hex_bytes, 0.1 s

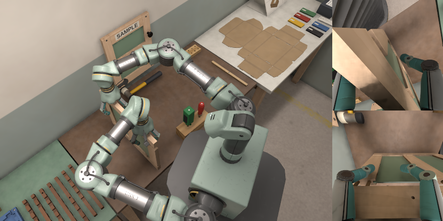R -272 992 655, 1 100 0, 23 0 -97, 66, tips 0 -41 147, 35 20 147, -36 21 147. L -122 992 496, 1 100 0, -72 1 -69, 65, tips 0 41 146, 35 -20 146, -35 -21 147. Base. Camera 1233, -3 84 54, 100 3 0

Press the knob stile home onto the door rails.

80580287580080080089380080080080080080080080080080880187580080080089D800800800800800800800800800800800800
